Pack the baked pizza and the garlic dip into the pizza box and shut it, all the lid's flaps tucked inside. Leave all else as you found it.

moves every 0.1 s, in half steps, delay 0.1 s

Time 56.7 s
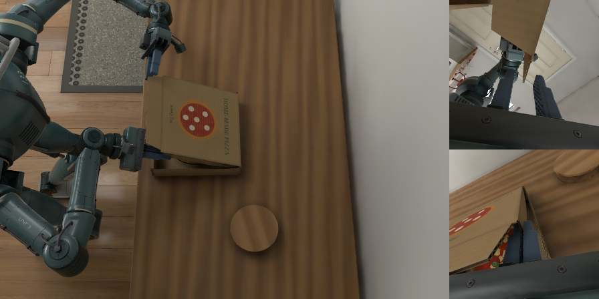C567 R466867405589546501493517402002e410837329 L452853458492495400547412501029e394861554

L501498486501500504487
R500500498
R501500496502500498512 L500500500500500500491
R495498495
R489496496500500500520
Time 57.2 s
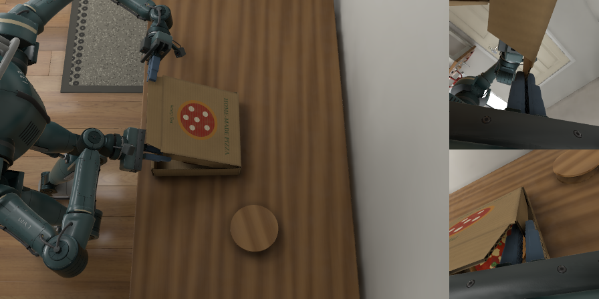C567 R466867404589545501492518402011e410837329 L452852454492495400551414500002e396861553

R477490495500500500500
R469484491500500500507
R467478483
R473472474500498502500 L500502500499500496500
R493462466497490505500 L498504500501500488500
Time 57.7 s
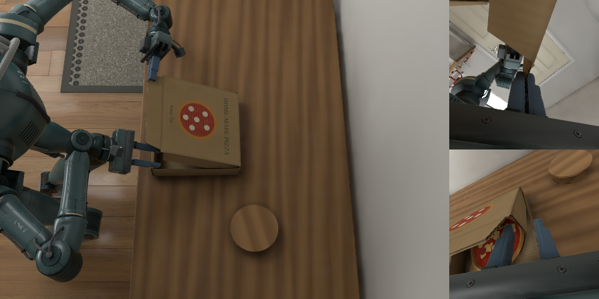C567 R459863401589546501493517402030e407836326 L452852454492495400550414501002e396861553

R515452468492484510487 L498506500501500478500
R537452488488480516500 L498510500499500465500
R555460512488476518487e498474508 L498514500500500455500
R570480538490476516500 L498516500501500449500
R576500555491480514500 L498518500501500447500
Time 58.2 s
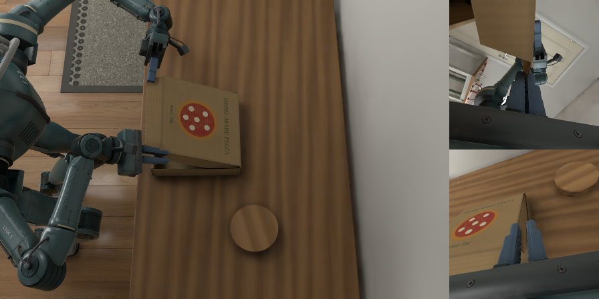C567 R467852398581557512508509401011e399831320 L451855454491498400522402500002e395863553

R579516568491482512500 L498520500500500445500e498508500
R582524573494484511497 L498522500500500445500
R582528573494484511500 L500522500500500445500
R582530573492484510495 L500524500500500445500
R577532570492486509500 L500526500501500447500
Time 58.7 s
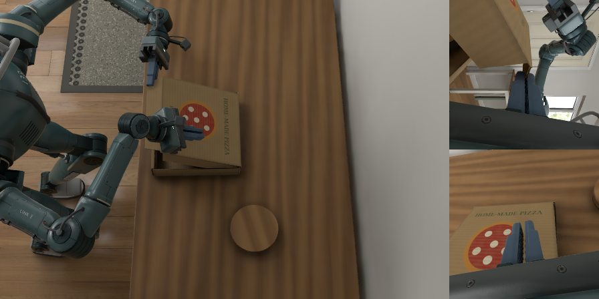C567 R487855415572567520522504403005e414830338 L451860454491502400476403500002e395866553

R572536567494488507500 L500528500499500447500
R565544561496490507500 L502530500500500445500
R560550556497492505500 L502530500500500445500
R555554551497494503500 L502532500499500447500
R551556548497494503500 L502536500499500447500
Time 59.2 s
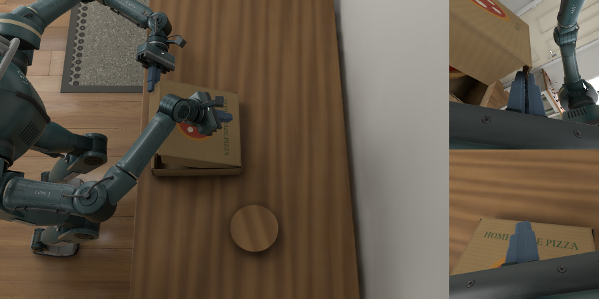C567 R508867434564573524533501406000e424835361 L451869454494508400428431499002e393872552

R548554545497494503500 L502536500498500451500e492516500
R542548542498496502500 L500532500499500457500
R530542531498498502500 L498524500499500467500
R518534520498498502500 L494516499499500477510
R508526510 L490506500499500487507
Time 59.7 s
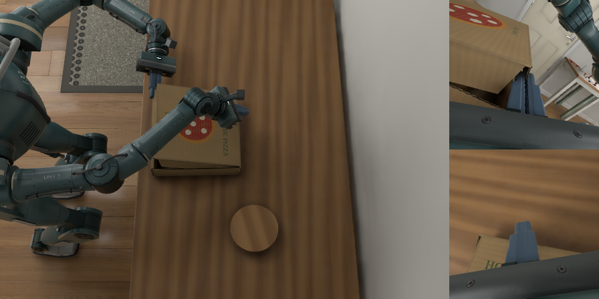C567 R519879444561576525537501407000e427843382 L451877454498510401407463498002e391876552

R502522502 L487504503498500498518
R500520498 L485500511
R500518500 L485496521500500498519
R500516500 L488492534499500494500
R498514500 L488484538497500485500
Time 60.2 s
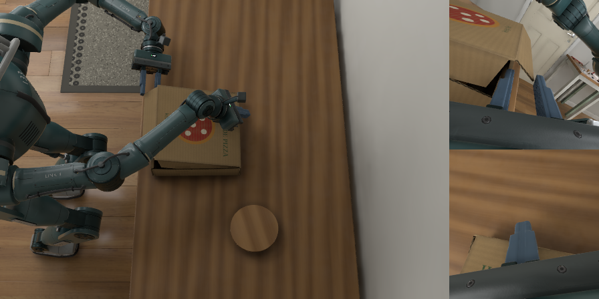C567 R520884445561576525538500407000e427846385 L447877458498510401405468499031e387876555

R496510499 L483474533496500472500
R496506501 L477466520494500460500
R494502501 L474464498493500456500
R494500501 L476468476492500459500
R494500499 L483478455494500472500
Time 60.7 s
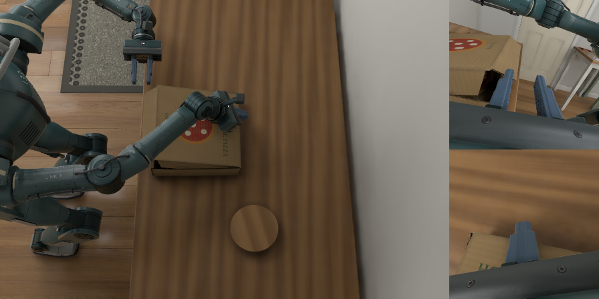C567 R518886445561576525538500407000e427847383 L442869462501506400400499499031e380874559

R492500498 L490490441497500485500
R492500498 L496496434499500494500
R494500501 L501498439
R496502501 L500500453
L500500471
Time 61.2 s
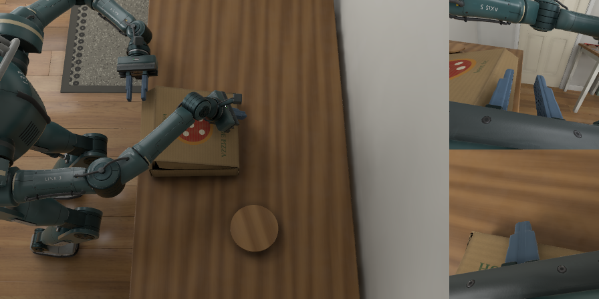C567 R517886445561575525538500407000e427847381 L440867446501503400400510499031e386878554

L501500488
R498500500 L501500496
hold
hold
L500504500
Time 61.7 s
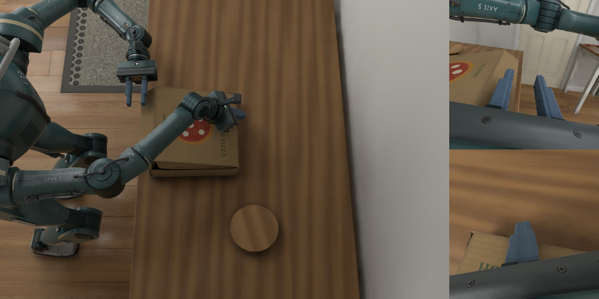C567 R517886445561576525538500407000e427847381 L440867444501503400400510499031e389879552

L498510498
L499516496
L499522496
L503524497e498504500
L509524498
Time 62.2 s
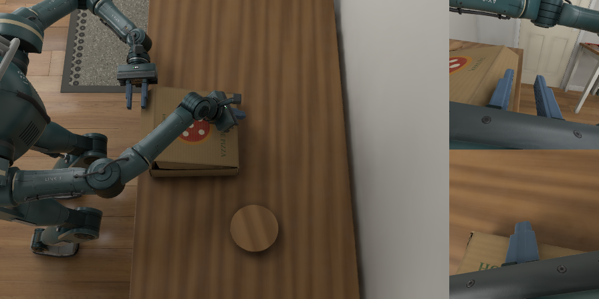C567 R517886445561576525538500407000e427847381 L440871443501503400400510499031e388881552

L516522499500498500500
L523520499
L527514500
L525510499
R497502503 L520510500
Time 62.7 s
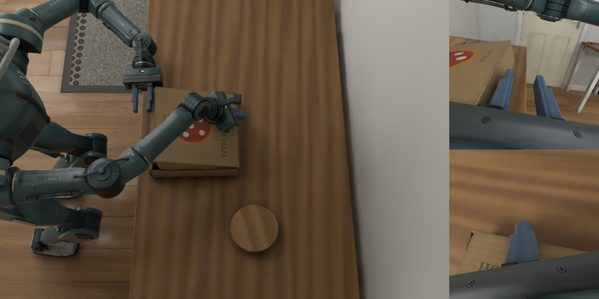C567 R517886445561575525537500407000e427847381 L444875443502503400400510498030e389882550

L515512499
L510516500
L506520501
L506524501
L506524501
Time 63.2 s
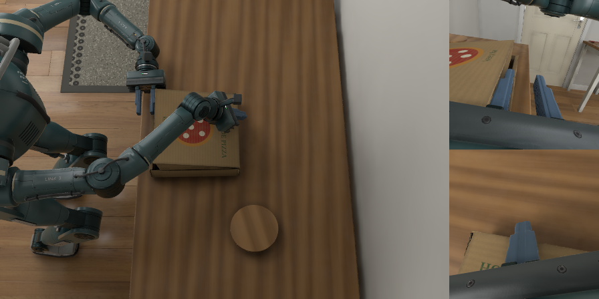C567 R517886444561575524537500407000e427847381 L446879443502503400400510498029e390884549

L504518501
L502512500
R495500503 L493504503
R497494503 L487498505
R496482501 L483492513
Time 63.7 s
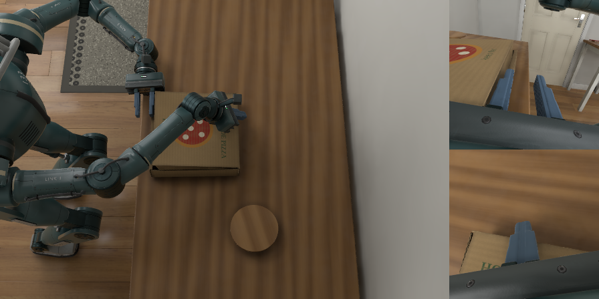C567 R517886444561575524537500407000e427847381 L444882443502503400400510498030e388886549

R490466498 L480488518
R474458488500496502500 L484486525
R453458482498492502500 L491486531500502500503
R428464472497488503500e490466416 L495486534
R407474466497486505500 L497486534500500500500
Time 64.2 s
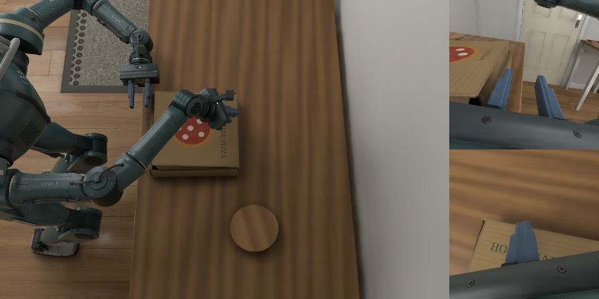C567 R509876442559576526541499409000e427841373 L440879449502504400400510499034e383883553

R396482461497484505500 L495486534
R392486460499482506500 L495486534500500500504
R393490463498482508500 L497486534
R398496468496484507500 L497486534
R415502478497488505500 L497488532
